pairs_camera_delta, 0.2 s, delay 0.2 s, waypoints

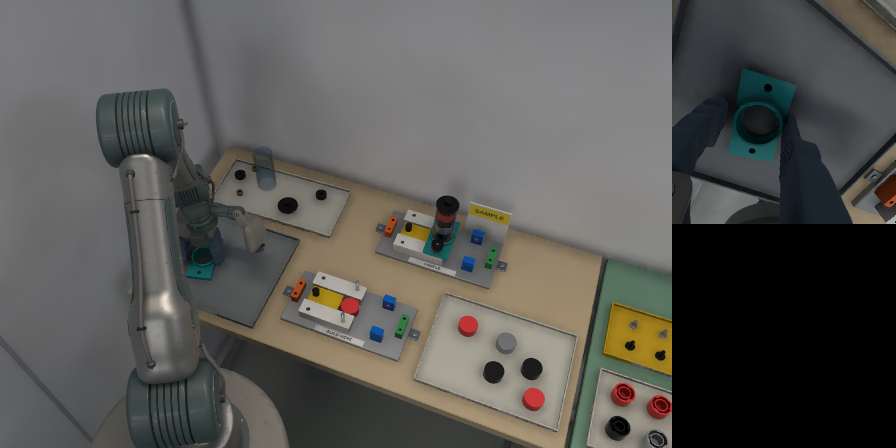R -273 77 1512, 9 62 78, 98 7 -17, 67. Base. Camera 1261, -2 -61 -79

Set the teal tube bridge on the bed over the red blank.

position x=+0 y=+2 z=+2 | base forward=+1 left=+1 turn_left=+0.0
